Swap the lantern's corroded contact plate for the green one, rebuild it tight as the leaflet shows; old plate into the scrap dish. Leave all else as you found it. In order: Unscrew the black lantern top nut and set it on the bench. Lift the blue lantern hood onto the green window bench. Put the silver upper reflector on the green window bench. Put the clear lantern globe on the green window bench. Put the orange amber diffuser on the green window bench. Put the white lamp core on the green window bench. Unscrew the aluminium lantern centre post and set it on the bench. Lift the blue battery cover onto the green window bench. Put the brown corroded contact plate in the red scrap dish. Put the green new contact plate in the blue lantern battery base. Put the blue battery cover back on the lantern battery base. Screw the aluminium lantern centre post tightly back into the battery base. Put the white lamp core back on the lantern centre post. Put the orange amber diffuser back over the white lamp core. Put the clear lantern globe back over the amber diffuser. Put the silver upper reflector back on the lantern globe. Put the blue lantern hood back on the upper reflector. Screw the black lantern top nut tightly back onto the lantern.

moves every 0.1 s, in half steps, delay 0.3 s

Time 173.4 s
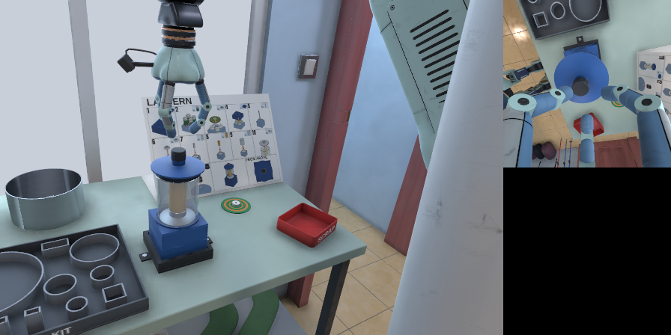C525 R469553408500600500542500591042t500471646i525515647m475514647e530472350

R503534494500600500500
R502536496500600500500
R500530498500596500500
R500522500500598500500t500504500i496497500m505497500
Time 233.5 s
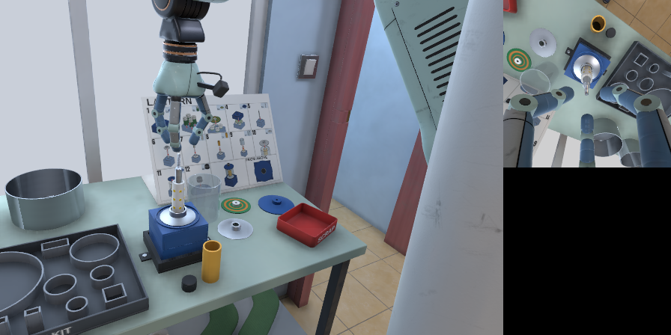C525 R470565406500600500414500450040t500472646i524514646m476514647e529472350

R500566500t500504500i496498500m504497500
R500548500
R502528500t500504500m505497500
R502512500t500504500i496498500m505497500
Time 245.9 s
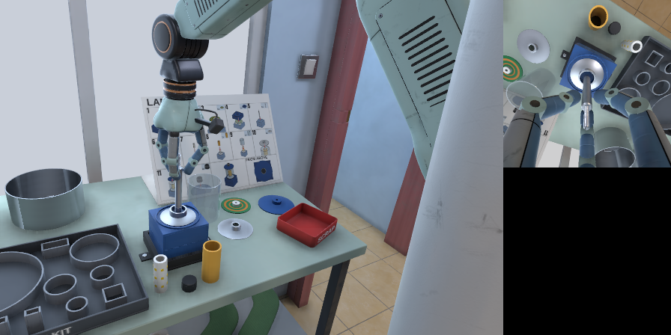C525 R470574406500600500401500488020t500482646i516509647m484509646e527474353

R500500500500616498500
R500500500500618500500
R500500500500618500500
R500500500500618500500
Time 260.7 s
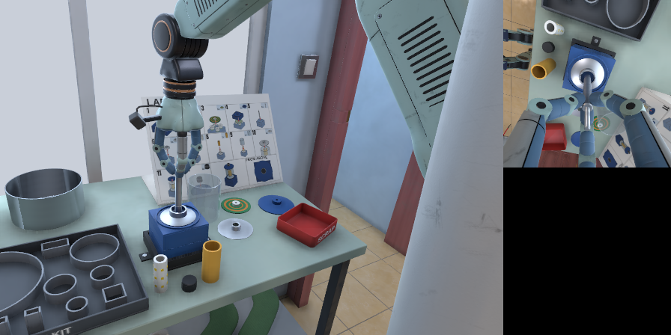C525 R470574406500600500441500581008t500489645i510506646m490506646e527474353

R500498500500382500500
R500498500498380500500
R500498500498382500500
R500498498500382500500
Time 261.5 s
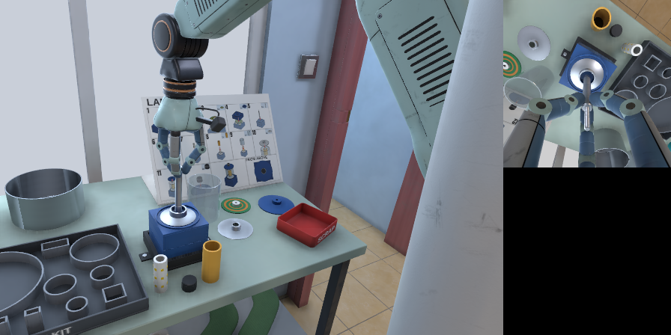C525 R470574406500600500435500424008t500488646i510506646m489506646e527474353

R500498498500382500500t500514492i481490487m520490487
R500498498500380500500t500505498i493496497m507496497
R500498498500398500500t500499500i501500500m499500500
R502498500500482500500t500497500i503501500m497501500
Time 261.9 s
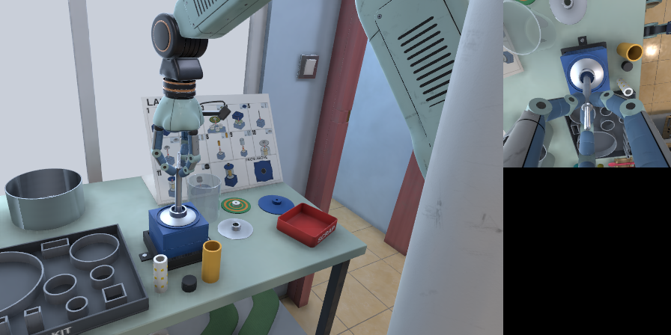C525 R470574406500600500508500400008t500488646i510506646m490506646e527474353

R502498500500570500500t500497499i503502499m497502499
R500500500500610500500
R500500500500618500500
R500500500500618500500i502501501m498501501
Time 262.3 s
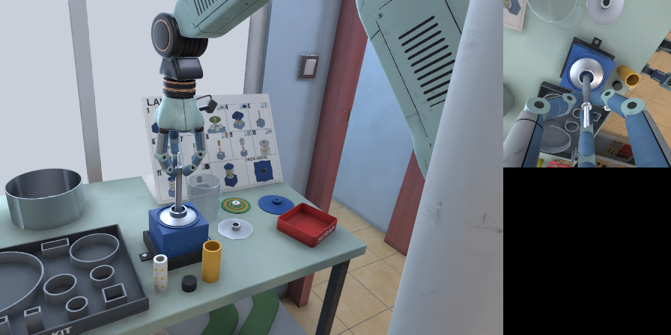C525 R470574406500600500524500403014t500485646i513507646m487507646e527474352

R500500500500618500500t500498501m498501501
R500500500500616500500
R500500500500620500500i501501500
R500500500500618498500m499501500
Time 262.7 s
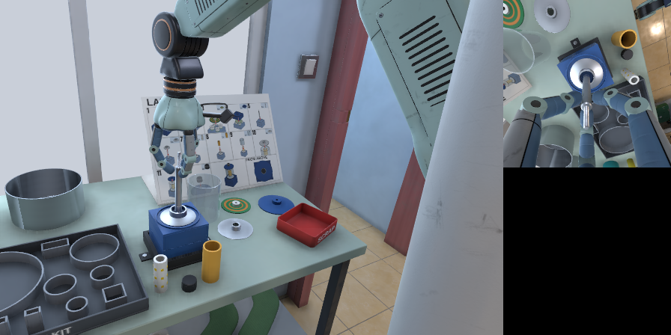C525 R470574406500600500439500421018t500484645i515508646m485508646e527474352

R500500500500618498500
R500500500500616500500
R500500500500618500500t500499500
R500500500500620500500
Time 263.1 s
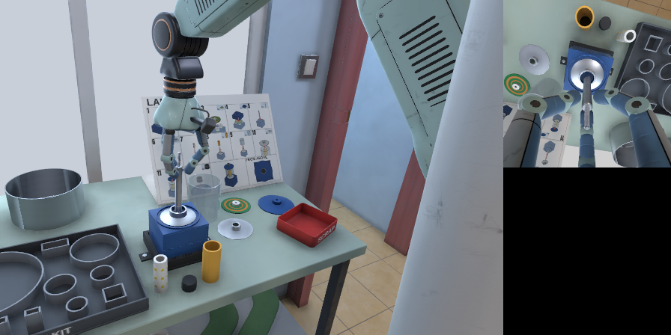C525 R470574406500600500400500499020t500482646i516509646m484509646e527474352

R500500500500616500500
R500500500500618500500
R500500500500618500500
R500500500500618500500
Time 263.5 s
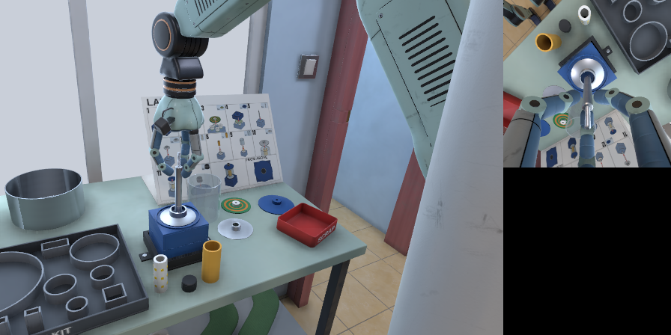C525 R470574406500600500437500578021t500481646i516509646m484509646e527474352

R500500500500616498500
R500500500500616498500
R500500500502618500500
R500500500502618500500
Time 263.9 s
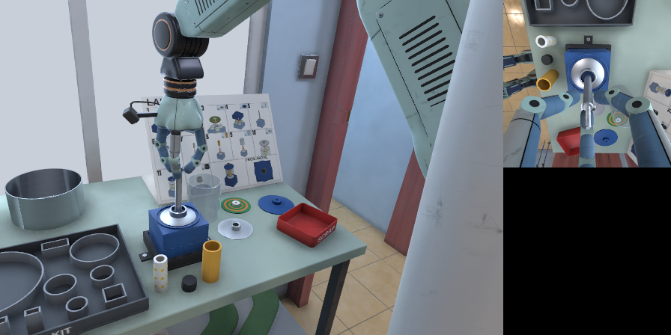C525 R470574406500600499521500598021t500481646i516509646m484509646e527474353

R500500500500618500500
R500500500500616500500
R500500500500618500500t500504500i496498500m504498500
R500500500502618500500
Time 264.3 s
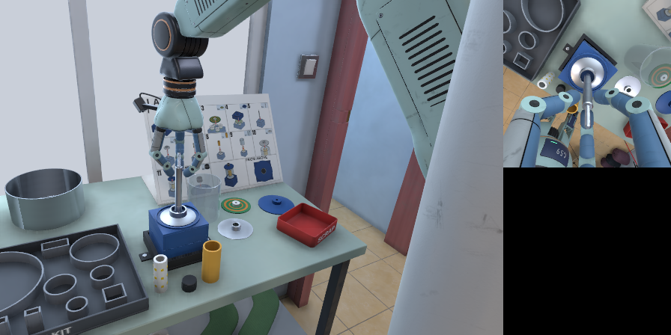C525 R470574406500600500589500545021t500481646i516509646m484509646e527474353

R500500500502600498500t500504500i496498500
R500500500500518500500t500504500i496497500m504498500
R500500500500430500500t500504500i496497500m504498500
R500500500500390500500t500499500i500499500m504498500
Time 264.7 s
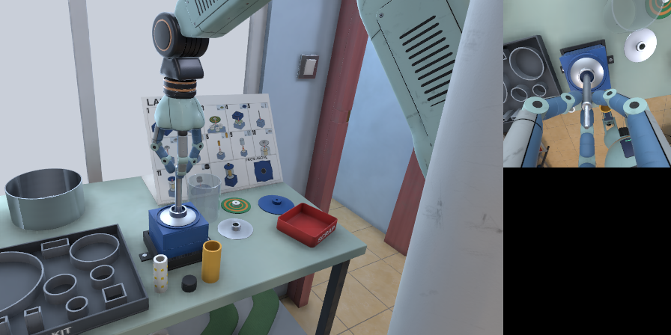C525 R470574406500600500593500463014t500485646i513508647m487507646e527474352

R500500500498384500500t500504498i495497497m505497497
R500500500498384500500t500513493i485490490m514492491
R500500500500382500500t500520489i476485482m522488484
R500498500500378502500t500521488i474483480m524487482
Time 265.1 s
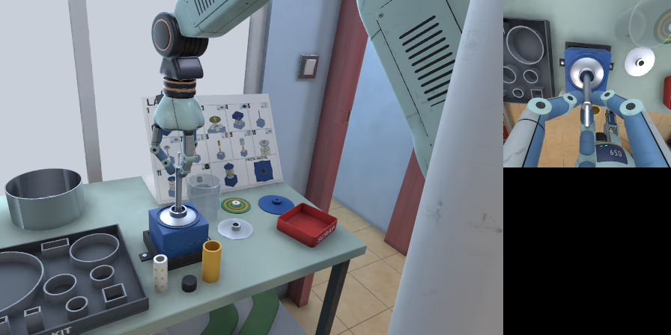C525 R470574406500600500595500530011t500486647i512508647m489506647e527474353

R500498500500380502500
R500498500500380500500i476483481
R500498498500384500500m524488483
R500498498500384500500i476482481
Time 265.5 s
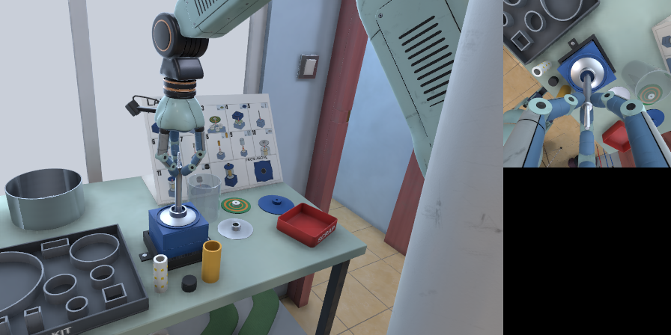C525 R470574406500600500535500594008t500488646i510507646m490505646e527474352

R500498500500382500500
R500498498498380500500
R500498498498382500500
R500498498500380500500
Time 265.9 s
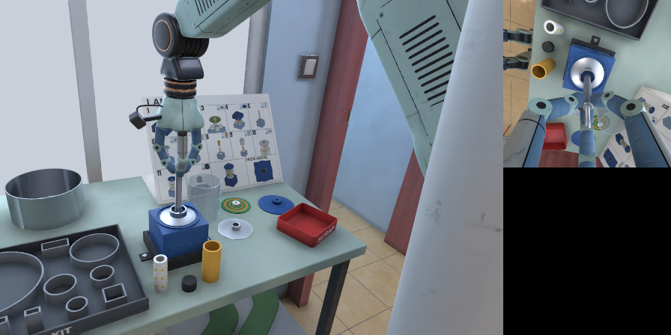C525 R470574406500600500449500586008t500488646i510507646m490505646e527474352

R500498498500382500500
R500498500500384500500
R500500500500384500500
R500500500500382500500
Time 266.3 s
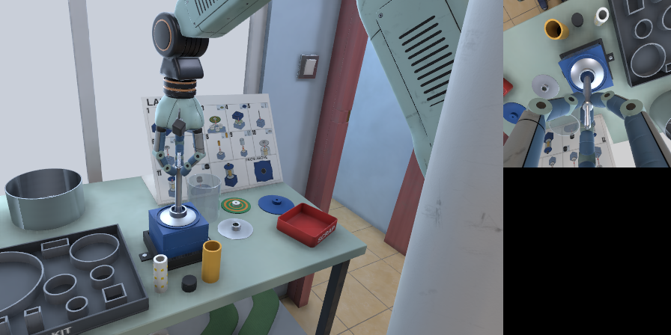C525 R470573406500600500401500513007t500488646i510507646m490505645e527474352

R500498500500390500500i476481481m524489483
R500496500500430500500
R500494500500478500500
R500492500t500517490i479483483m520490486
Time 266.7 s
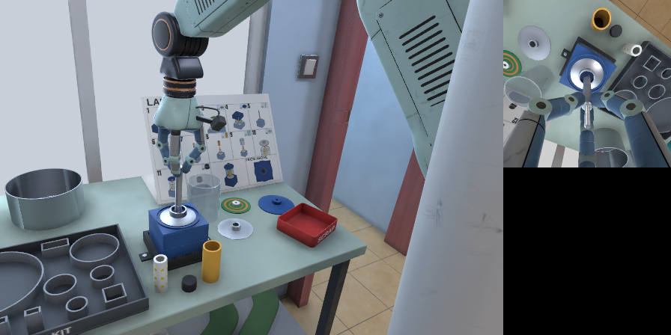C525 R470573406500600500426500433007t500488646i510507646m491505645e527474352

R500490500t500513493i482486487m515492490
hold
hold
hold
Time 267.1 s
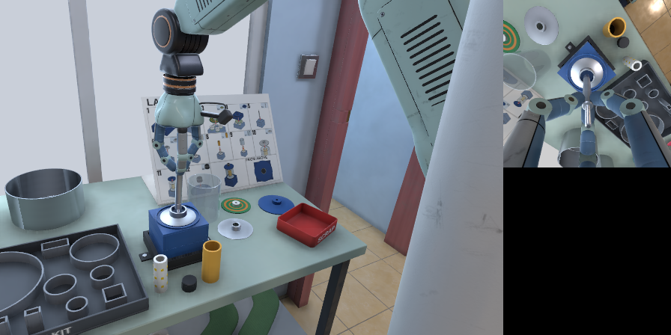C525 R470572406500600500433500426008t500488646i512506647m492506645e528474352

R500488500
R505476495
R522470479500498500500
R541472459
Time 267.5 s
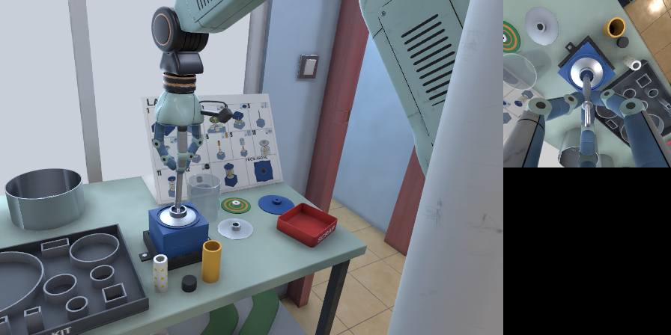C525 R470571406500600500433500426008t500488646i512506647m492506645e528473352

R558488443500496500500m514492491
R567508436t501515492i479486485m515491490
R565534436t501516491i478485484m516490489
R554552447498498498500t501518490i476484482m519489487
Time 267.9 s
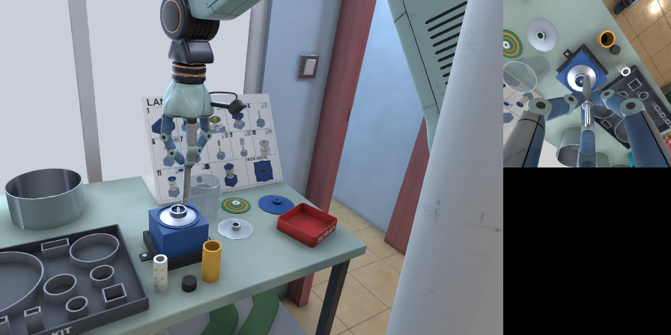C525 R478566398500600500434500425008t500488646i512506647m492506645e536467344

R532566468498496498500t501520488i474483479m521487484
R513572488t501520488
R504576498t501520488
R502576500t501520488
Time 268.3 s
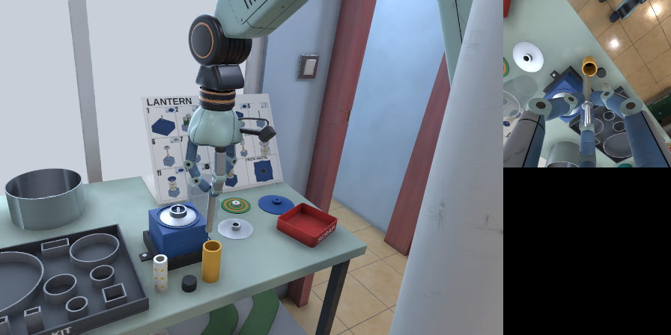C525 R490577387500600500436500423008t500488646i511506647m492506645e541463340

R500568500
R500558498
R500540500
R500526500t501515492i480487486m516490490
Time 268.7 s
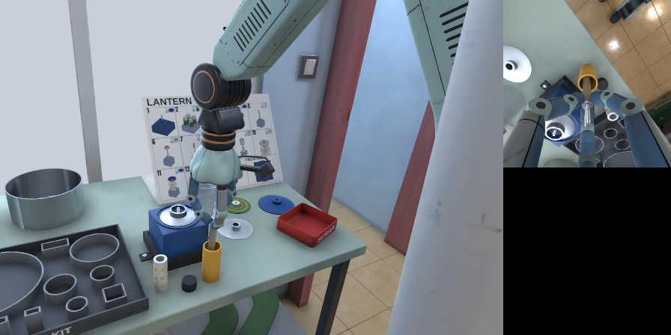C525 R490593386501600499436500423007t500488646i511506646m492505645e534468346

R502512500t500505498i493495496m506497497
Rt500499500i501500500m499500500
Rt500497500i503501500m497501500
Rt500495500i504502500m496502500
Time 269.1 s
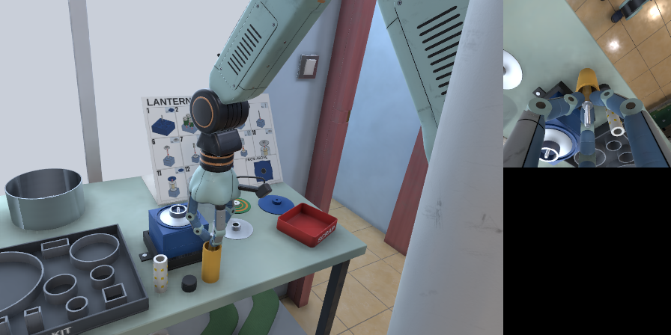C525 R490600386500600500436500423009t500487646i512506647m491506646e531471349

Rt500493499i506504499m492504500
Rt500494500
Rt500497500i503502500m495503501
hold
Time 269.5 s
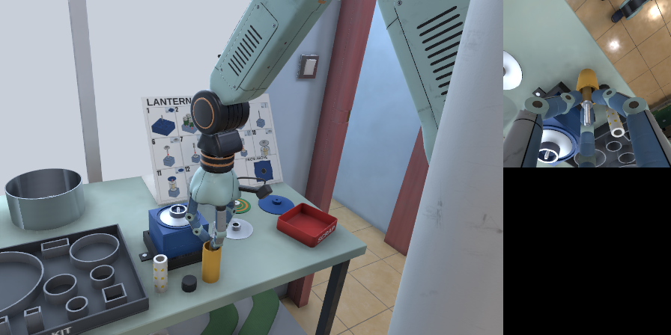C525 R490599386500600500436500423021t500481646i517509646m486508646e531471349

hold
Ri499500500
R500492500t500488500i510507500m489506500
R500480500t500476500i521513500m478512500
R498460500t500475500i522513500m478513500
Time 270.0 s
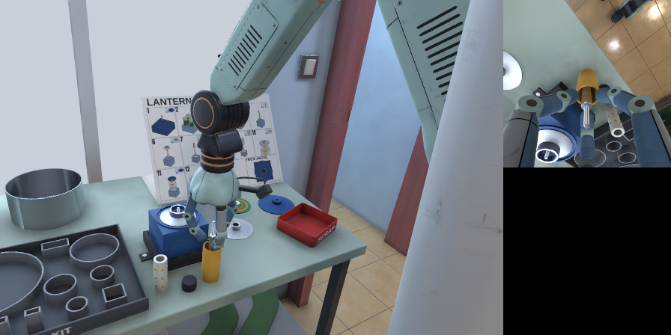C525 R490599386500600500436500423026t500479646i519510647m482511647e531471349

R498438500t500484500
R496430502500502500500
R491428509500504500500
R477440523500510500500
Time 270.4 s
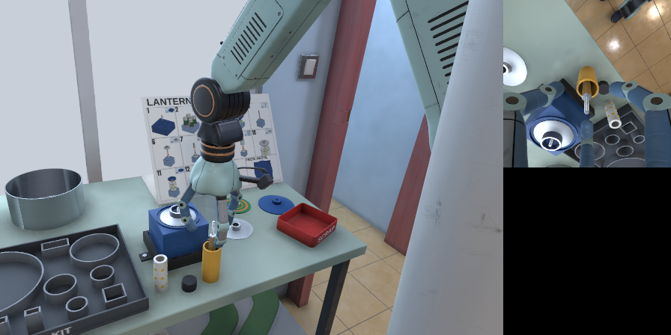C525 R490591386500600500436500423075t500454647i539523647m461523647e535467345

R457460543500518500500m499500500
R442488557500522500500
R437514562500524500500
R442536555500524500500
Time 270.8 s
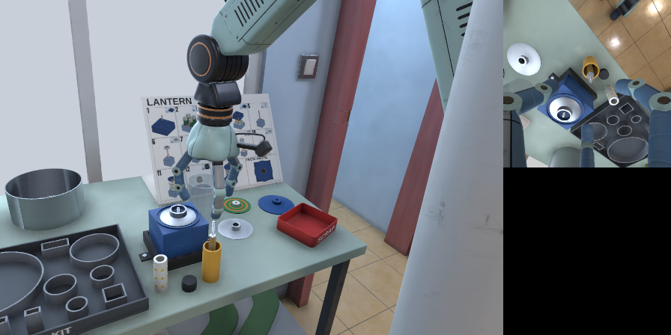C525 R483577393500600500429500430080t500452647i541524647m459524647e537466343

R451550548500524500500
R466550532502520502500
R482544518502518502500
R495526505500512502500
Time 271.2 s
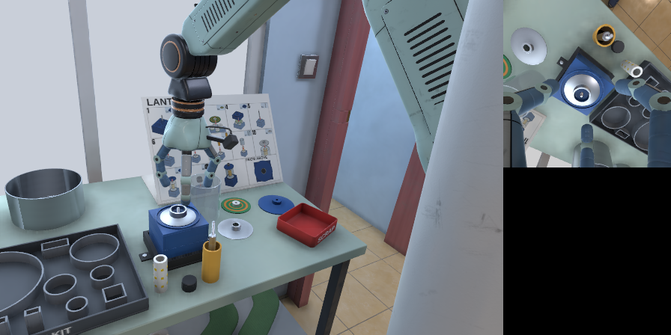C525 R471586405501600499417500444080t500452647i542524647m459524647e526476354

R500512500
hold
R500500500
hold
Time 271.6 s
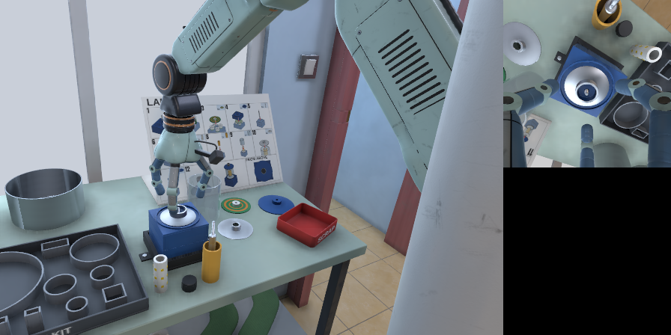C525 R470590406500600500413500450080t500452647i542524647m459524647e523480357

Rt500498501i502501501m498501501
Rt500490502i509505502m491505502
Rt500479502i519511502m481511502
Rt500474501i525514500m475514500
Rt500477498i521512498m479512498
Rt500486497
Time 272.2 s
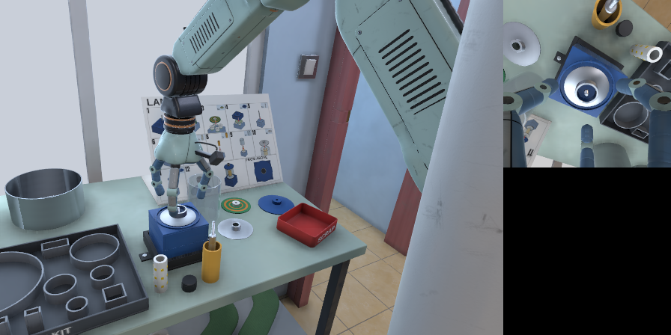C525 R470590406500600500413500450092t500446648i547527648m453527648e523480357

hold
hold
Rt500499500
hold
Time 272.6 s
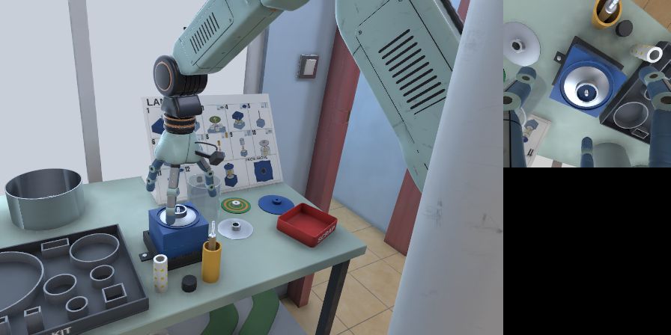C525 R470590406500600500413500450142t500420647i570540647m430540647e523480357

R500510500t500512501i490494500m510495500
R500528500500498498500t500513500
R500544502502496498500i491495499m509495499
R498554502t500499500i499500500m501499500
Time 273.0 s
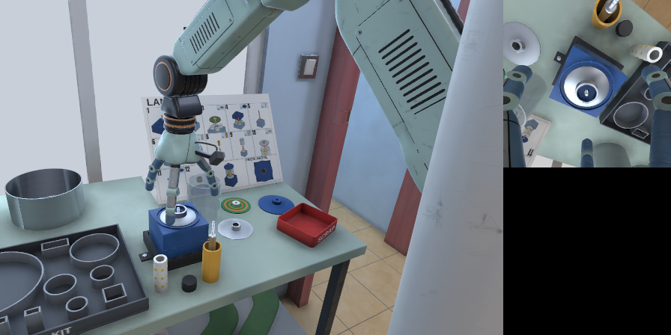C525 R470591406500600500413499450142t500418647i570541647m430540647e522480357

R500548500t500504501i493496502m507496502
R500532500t500499500i496498500m503498500
R500516500500500502500t500502499i498499499m502499499
Rt500502499i504502498m497502498
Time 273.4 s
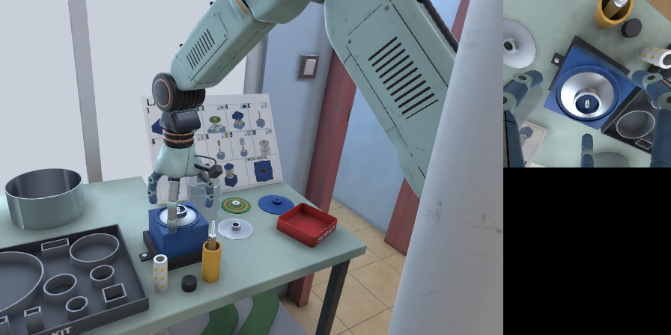C525 R470601406501600500414501448125t500429647i561535647m439535647e519485360

Rt500504499m496502499
Rt500504500i503502500
Rt500504500m498501500
Rt500504500
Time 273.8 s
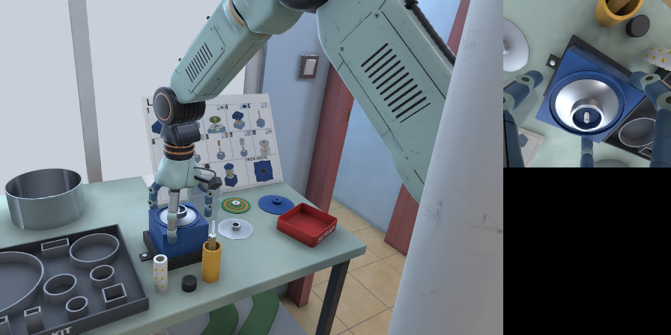C525 R470604406500600500414500448120t500432647i559534647m441534647e518485361

R500502500
hold
hold
hold
Rt500498501i497498501m504498501
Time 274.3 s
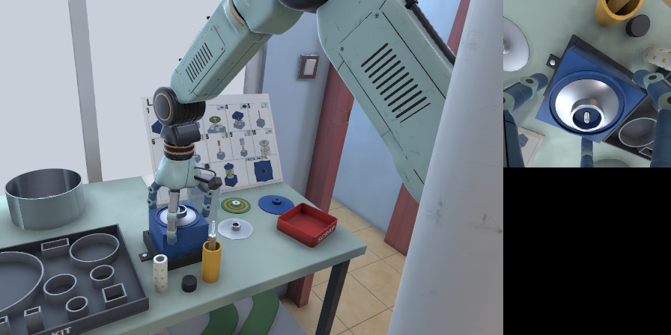C525 R470604406500600500414500448120t500438646i561536647m439535647e518486361

Rt500505501i487493502m513493502
Rt500501500i496498500m504498500
R500502500t500500499i498499499m502499499
Ri503503499m497502499
Rt500499500
Rt500502500
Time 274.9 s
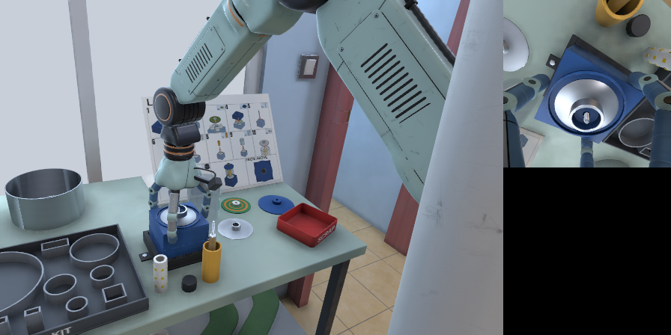C525 R470604406500600500414500448111t500440647i557532647m443532647e518486361

Rt500503500
Rt500503500i501500500
hold
Rt500500501
Rt500499500
hold
Rt500501500i492495501m509496501
